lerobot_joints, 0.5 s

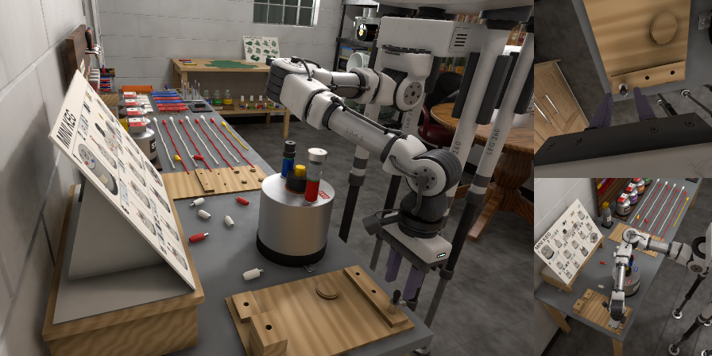R joints 12 95 -100 110 92 -78 111, 592 314 90, 0 1 -100, -25 -97 -1, 36. Torso joints 657. Base. Camera 1103 533 518, -57 -70 -43, -80 60 7
{"j1.pos": 12.3, "j2.pos": 95.3, "j3.pos": -100.4, "j4.pos": 109.6, "j5.pos": 91.6, "j6.pos": -77.8, "j7.pos": 110.8, "grip.pos": 33, "t1.pos": 657.2, "forward.pos": 0.0, "left.pos": 0.0, "turn_left.pos": 0.0}

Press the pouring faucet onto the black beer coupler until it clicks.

{"j1.pos": 11.3, "j2.pos": 92.5, "j3.pos": -105.0, "j4.pos": 108.3, "j5.pos": 87.8, "j6.pos": -74.4, "j7.pos": 111.1, "grip.pos": 22, "t1.pos": 654.4, "forward.pos": -0.1, "left.pos": 0.1, "turn_left.pos": 0.0}
